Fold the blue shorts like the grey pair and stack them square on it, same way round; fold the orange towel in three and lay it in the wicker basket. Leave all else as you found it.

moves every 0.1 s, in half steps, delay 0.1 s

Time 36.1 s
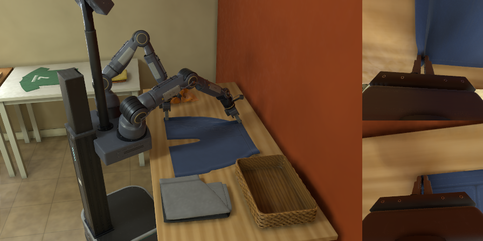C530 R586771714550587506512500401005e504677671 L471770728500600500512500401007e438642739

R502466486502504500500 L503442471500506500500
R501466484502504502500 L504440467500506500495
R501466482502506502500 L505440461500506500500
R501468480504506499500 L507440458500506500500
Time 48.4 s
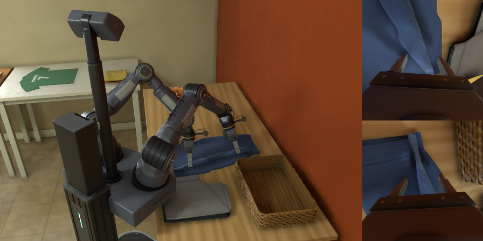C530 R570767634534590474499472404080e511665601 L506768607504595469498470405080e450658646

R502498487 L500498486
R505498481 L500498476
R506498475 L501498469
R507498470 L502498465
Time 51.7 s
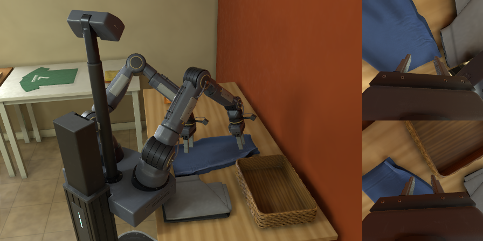C530 R571744609522596485464494407042e512637578 L504746610501599483462484409061e442644642

R484486487513530502500 L502480593510530496500
R482488489513530504500 L503484589510530496500
R480492489513530504500 L503490579510530496500
R478494490513530504500 L506494570510530496500
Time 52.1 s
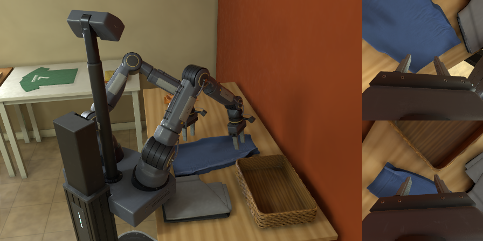C530 R568741606517598490444501417060e511633573 L505742630500599489443491419061e436646648

R474498490511530504500 L507496562508530497500
R470500491507532505500 L511496553506530497500
R466500492505532505500 L515500550504532499500
R460500493505532505500 L520502547504532499500
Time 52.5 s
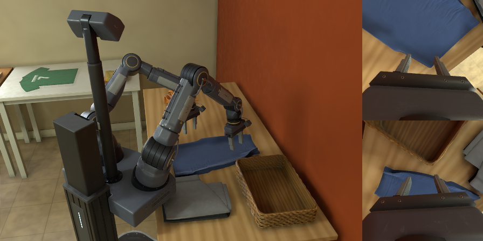C530 R563741604512599494427505432060e510631571 L507741643501600494426497433061e435648651

R458500493505532505500 L526502544504530499500
R452502494505532505500 L529502542504532499500
R450506494505532505500 L533504537504532499500
R446506495505532505500 L536506534504532497500
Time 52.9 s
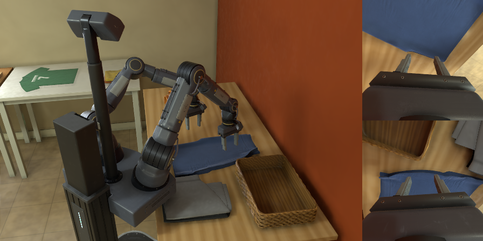C530 R554741603507600495413504451060e506628570 L512741653500600496413498452061e439655654

R446508495505532505500 L541508527504530497500
R442510496505532505500 L543510525504530499500
R447512497505528505500 L540512520504528499500
R453510498505524503500 L535512514504524499500
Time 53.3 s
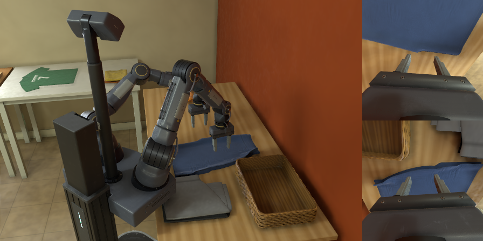C530 R543743602503600498404502473060e501626570 L521743660500600498404499472061e446663653

R463508498503518504500 L526508508502518498500
R473506498502512502500 L517506503502512498500
R486504498502506502500 L509504503502506500500
L504500499
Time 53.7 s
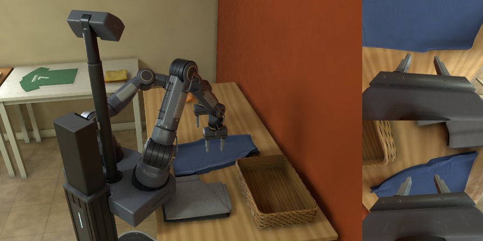C530 R536746602500600500401500486060e499625570 L527746662500600500401500486061e451668651

R498498498
hold
hold
hold
hold
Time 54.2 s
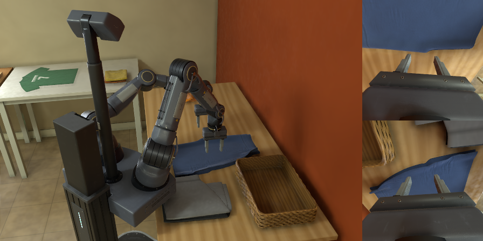C530 R535746602500600501401500487060e499625569 L527746662500600500401500487061e452669650

R498500498
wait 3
R498508500 L498508498
R498518500 L498518498
R496534503 L496534499e502524510
R496546503 L496546499
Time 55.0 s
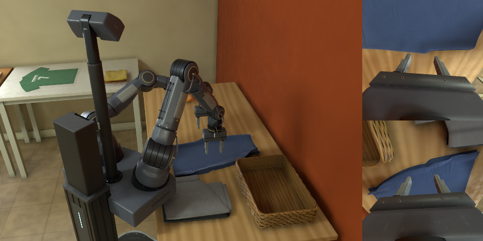C530 R535749602500600501401500487060e500626571 L527748662500600500401500487061e452670651

R496552503 L498552498
R497552505 L498552498
R497550505 L498550498
R495554505 L495554497
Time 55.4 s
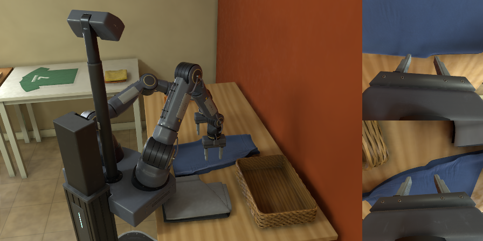C530 R534760603500600500401500487060e504632577 L527759662500600500401500487061e453675652

R497552505 L496552499
R496550503 L496550499
R496538503 L498538498
R498524500 L498524498
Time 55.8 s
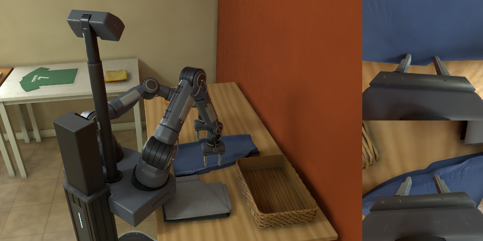C530 R534771604500600500401500487060e508639584 L527771662500600500401500487061e454681652

R498510500 L498510498
hold
R498504500
hold
R498504500500500500490 L498502498500500500490
R498504500500500500490 L498502498500500500490
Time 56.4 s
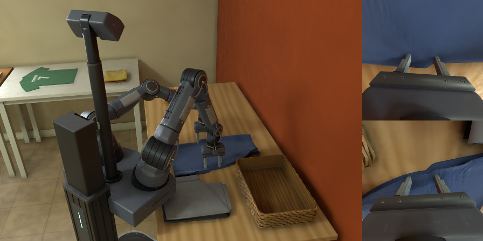C530 R534772604500600501401500487060e510642585 L527772662500600501401500487060e455683652

R498504500500500500490 L498502498498500500490
hold
R498504498500500500503
hold
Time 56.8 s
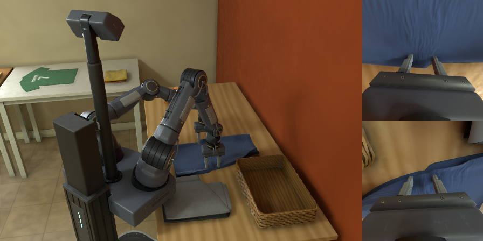C530 R534772605500600501401500487053e510642585 L527772662500600500401500487051e455683652

R498504498500500500490 L498502498500500500494
R498504498500500500490
R498504498500500500490 L496502499
hold
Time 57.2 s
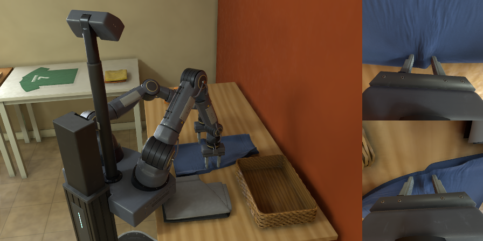C530 R534772605500600501401500487044e510642585 L527772662501600500401501487045e455683652

R498504498498500500503
R498504498498500500495 L496502499500500502492
hold
hold
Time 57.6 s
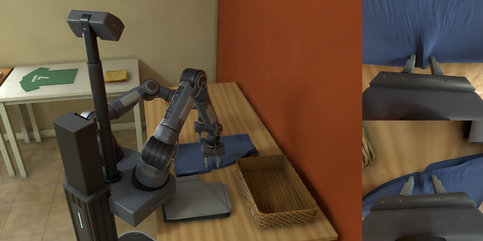C530 R534772605500600500401500487047e509642586 L527772662500600500401500487038e455683652

hold
hold
L498502498
R497504496500500500490 L498502498500500500494
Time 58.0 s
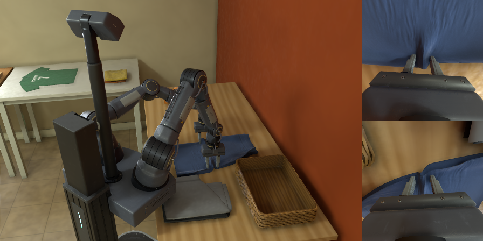C530 R534772605500600500401500487040e509642585 L527772662500600500401500487038e455683652

R497504496500500500490
R497504496500500500503
hold
hold
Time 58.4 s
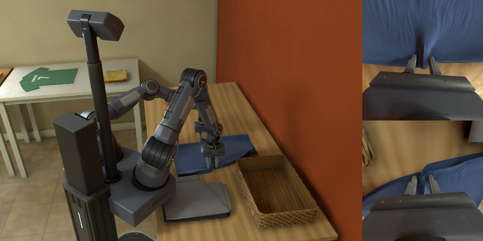C530 R534772605500600501401500487031e509642585 L527772662501600500401501487032e455683652

hold
R498504498500500500490 L496502499500500500492
R498504498500500500490
R497504496498500500490
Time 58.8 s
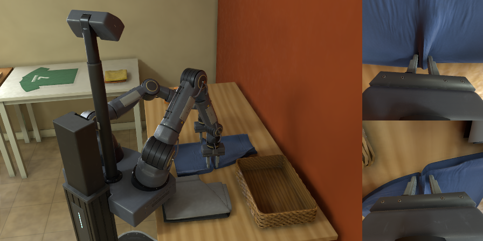C530 R534772605500600501401500487033e510642585 L527772662501600500401501487025e455683652

hold
R500504498500500498494 L498502498498500502493
hold
hold
